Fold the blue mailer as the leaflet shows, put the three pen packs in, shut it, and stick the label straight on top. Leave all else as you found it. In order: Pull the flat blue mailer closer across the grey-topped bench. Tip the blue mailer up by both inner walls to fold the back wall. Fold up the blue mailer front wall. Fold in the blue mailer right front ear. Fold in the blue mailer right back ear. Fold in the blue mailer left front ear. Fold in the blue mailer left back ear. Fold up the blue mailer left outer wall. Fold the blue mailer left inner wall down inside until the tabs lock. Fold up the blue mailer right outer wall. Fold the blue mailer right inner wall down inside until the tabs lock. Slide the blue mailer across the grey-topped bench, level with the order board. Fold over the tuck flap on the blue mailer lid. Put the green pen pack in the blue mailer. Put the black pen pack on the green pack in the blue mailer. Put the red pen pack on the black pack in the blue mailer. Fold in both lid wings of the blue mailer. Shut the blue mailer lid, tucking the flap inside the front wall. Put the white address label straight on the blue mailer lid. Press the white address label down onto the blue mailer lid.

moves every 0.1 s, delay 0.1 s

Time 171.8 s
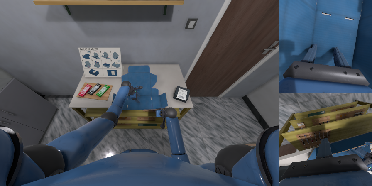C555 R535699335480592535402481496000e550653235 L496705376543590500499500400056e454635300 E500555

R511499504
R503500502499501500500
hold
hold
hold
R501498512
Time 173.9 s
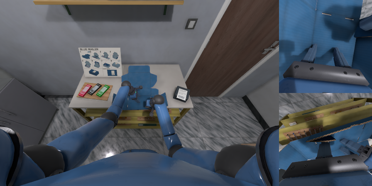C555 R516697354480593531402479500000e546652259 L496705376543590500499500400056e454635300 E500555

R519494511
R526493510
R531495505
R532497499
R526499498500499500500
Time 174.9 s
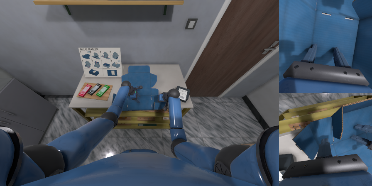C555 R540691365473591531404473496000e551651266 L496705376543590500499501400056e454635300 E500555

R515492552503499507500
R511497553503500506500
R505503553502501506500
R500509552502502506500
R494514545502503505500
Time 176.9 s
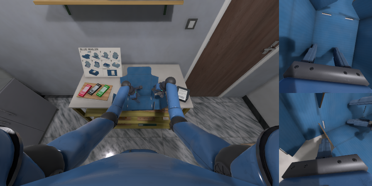C555 R530692387462590522408461499000e551639294 L496705376543590500499500400056e454635300 E500555

R470510502493498496500
R471515507493498496500
R478513509495498497500
R487509507
R498502502
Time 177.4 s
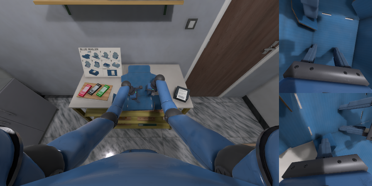C555 R516697388468594511405468500000e544632303 L496705375543590500499500400056e454635300 E500555

R507495497501500501500
R518490495504501503500
R526488494506502504500
R529490498506502504500
R530495503505502504500
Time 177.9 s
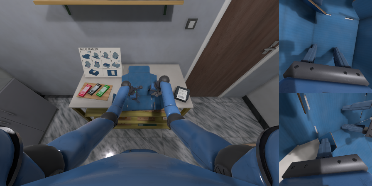C555 R524693386464592518407464499000e547637297 L496705376543590500499500400056e454635300 E500555

R527499507504502503500
R521501509503502501500
R512502506
R504501503501500500500
hold
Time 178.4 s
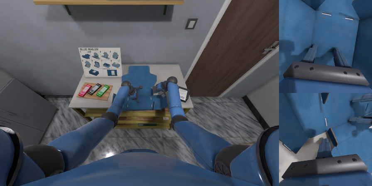C555 R535692388462589524408460499000e553639295 L496705376543590500499500400056e454635300 E500555

hold
R500492501499501501500 L500500496
R500483500497503501510 L499491496501502501500
R499479498494507502508 L496483495504507501500
R497479495492511504514 L493480492506512502494
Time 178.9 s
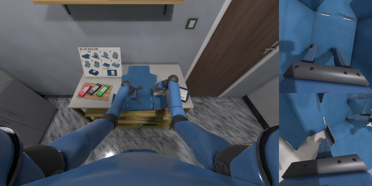C555 R535687388461589523409459504000e553638294 L496702373542591500496501400056e453636297 E500555

R495481493491514505500 L490480488507515503500
R493485492489515504522 L488481486507517503488
R490490492489515504500 L485483484507517503500
R488494492489515503524 L484484482508517503492
R486498491489515503500 L483486479508516503500
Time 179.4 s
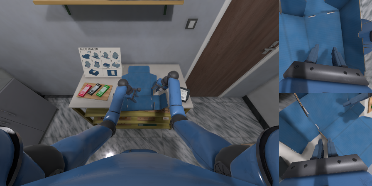C555 R531679384459590517418456536025e552638295 L489691367538593501467514407038e451642289 E500555

R485500492490515502508 L482487476508516503492
R484504492490516502500 L481488473508517503500
R483506493490516502507 L480490471507517504492
R482508493490515502500 L479492470507516504500
R481510494491515502507 L480494471508516504492
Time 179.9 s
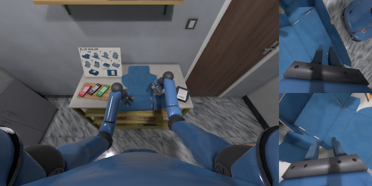C555 R522680380460591511435463567045e549638295 L478685352532595504438525425022e447648275 E500555

R481512495491516501500 L481497471509516504500
R481513495490516501504 L481499472509516504494
R481514495490516502500 L481502475509516504500
R480515496491516502500 L483504479509516504494
R481515497490516501500 L484508484509515505500
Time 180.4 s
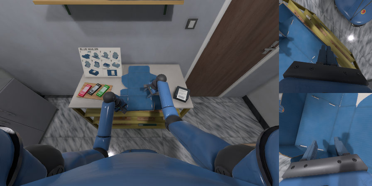C555 R512688378460591507461476589056e544638294 L467684337528595512417531453000e443653257 E500555

R481516497490516501500 L485511490510515505500
R482517497490516502500 L486515495510514506500
R483517497491515502500 L486517500511514506500
R486514498492513501500 L487520504510513506500
R488513498493511501500 L489521507509512507500
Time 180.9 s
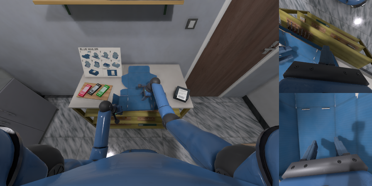C555 R501697376458591501489494599056e540636296 L459691334523594524405528484000e442654243 E500555

R492515498495508500500 L491517508508509506500
R496516499497504500500 L494512506506506504500
R499515500 L497506502503503502500
R500514500 L499502500
R501509499 L500500500500500500500
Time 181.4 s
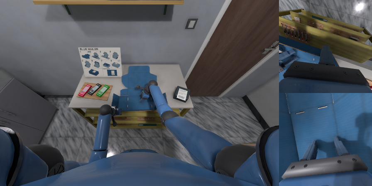C555 R498704376458591499499500600056e539634300 L456698337520593531402521499000e442653240 E500555

hold
hold
hold
hold
L501500503
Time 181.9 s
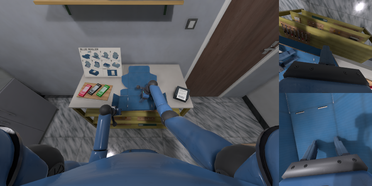C555 R498705377457591500499500600056e539634301 L456698338520593531402521499000e442653240 E500555

hold
L500501503
hold
hold
hold
L499497511
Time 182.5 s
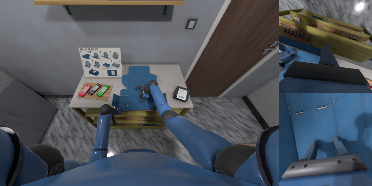C555 R498705377457590500499500600056e539634301 L456698338520593531402521499000e442653241 E500555

L498494521
L500492525
L504493524
L512493524
L519494523
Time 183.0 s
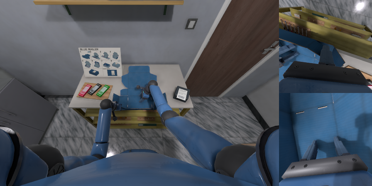C555 R498704377457590500499500600056e539634301 L456695347520593531402521499000e442654251 E500555

L526496519
L530498515
L531503508
L531507501
L527510494
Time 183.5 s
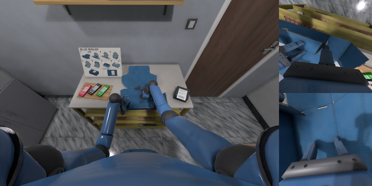C555 R498705377457591500499500600056e539634301 L470694355519593531402521499000e444653260 E500555

L520510491
L511508494
L501502501
L489496507
L480492511
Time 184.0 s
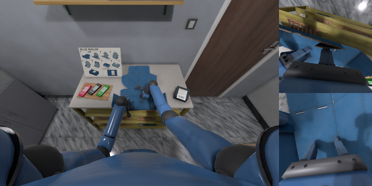C555 R498705377457590500499500600056e539634301 L479697352520593531402521499000e445653258 E500555

L474492509
L472492506
L475490502499500501500
L480486501498500502500
L488481502497500503500
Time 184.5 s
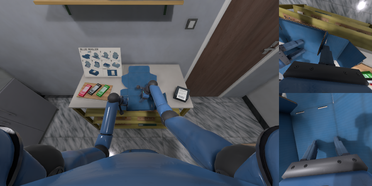C555 R498705377457591500499500600056e539634301 L466692355520593531402521499000e444653260 E500555

L495479504497501503500
L502484505497501503500
L508491505497500503500
L510500504497500502500
L509507504
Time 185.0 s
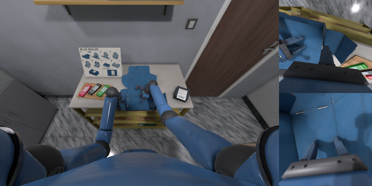C555 R498705377457590500499500600056e539634301 L464682356515595526401516499000e445651266 E500555

L506511504499500501500
L502511505
L500509508
L500509509
L500507508
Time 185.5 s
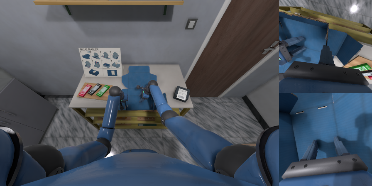C555 R498705377457590500499500600056e539634301 L467685359513596525401514499000e446651269 E500555

L499504507
L498498508499500499500
L497493512500500498500
L492496523500501495500
L486502535501501492500
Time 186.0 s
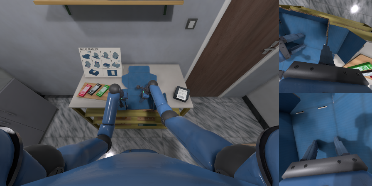C555 R498704377457590500499500600056e539634301 L466684363515596525401516499000e446649273 E500555

L482504544502501491500
L480505549502500491500
L480507551502499491500
R501509499 L482509550503499492500
L487512547503499493500
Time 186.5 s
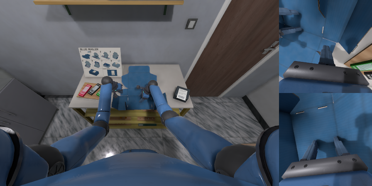C555 R498704377457591500499500600056e539634301 L457686387531591527405532501000e441641292 E500555

L492517543503499493500
L499521534503499494500
L503524524502498495500
L505524514501498497500
L505520505501498498500
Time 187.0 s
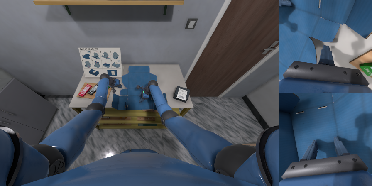C555 R498705376457591500499500600056e539634301 L454696407542585531410544500000e436626312 E500555

L503510493500500499500
L498499483499501501500
L495493476498501502500
L495491472497501501500
L502495472496501501500
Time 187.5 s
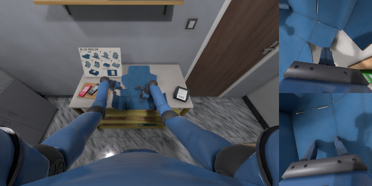C555 R498705377457590500499500600056e539634301 L453697402542585532410544500000e436631306 E500555

L510496477496502502500
L518494482495502503500
L524493484495502503500
L529495488495502503500
L532498492494502503500
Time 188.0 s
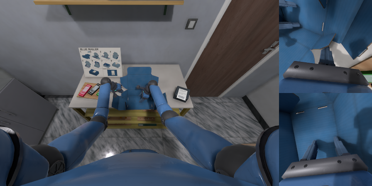C555 R499705377458591500499500600056e539634301 L459693389539589524408540499000e440639295 E500555

L532504498494503503500
L530509503494503503500
L527515507494502503500
L523516510496501503500
L514511508497501502500
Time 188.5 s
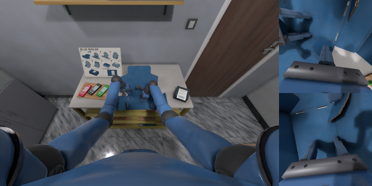C555 R499705377458591500499500600056e539634301 L476695388534593513406534499000e448635301 E500555

L504504504
L492495498502500499500
L482488493504499497500
L476487494504498496500
L472489497505498497500
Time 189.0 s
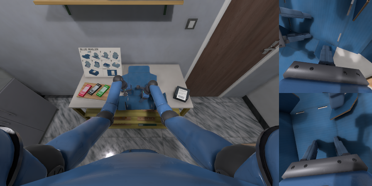C555 R498704377457590500499500600056e538634301 L475695387534593514406534500000e447636300 E500555

L474490500504498500500
L478489501503499504500
L485486505502499507500
L492483509501499509500
L500483512501500510500
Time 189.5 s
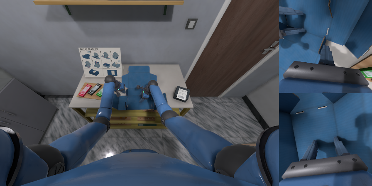C555 R498705377457591500499500600056e539634301 L463687387531593522405532499000e443640295 E500555

L505487513501500510500
L509494513501499508500
L512500512501500507500
L508502508
L503501504500500501500
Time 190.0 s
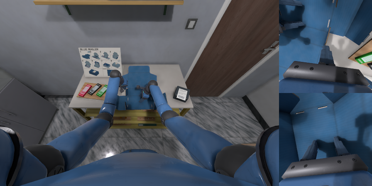C555 R498705377457590500499500600056e539634301 L466682392515596524401515499000e448636300 E500555

hold
hold
hold
hold
L500502502
L499503502
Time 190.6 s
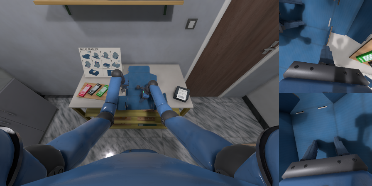C555 R498705377457590500499500600056e539634301 L466681393514596524401515500000e448635300 E500555

hold
hold
hold
L501508501
L501514499
L500511495
